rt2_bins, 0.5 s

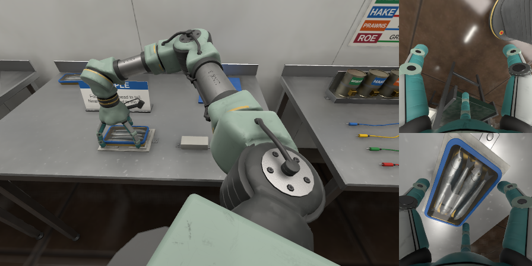R 535 -367 37, -2 1 -100, -44 90 1, 133, tips 0 -79 146, 62 37 147, -63 37 147. L 164 587 232, 0 0 -100, 0 -100 0, 142, tips 0 82 147, 71 -41 147, -71 -41 147. Base. Head -62 44. Camera 64 -72 522, 34 -64 -69, -88 -47 0

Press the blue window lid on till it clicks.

0 128 128 135 128 128 128 8 128 129 129 128 128 128 128 128 128 128 128 128 128 128 128 0 128 128 128 128 128 128 128 128 128 128 128 128 128 128
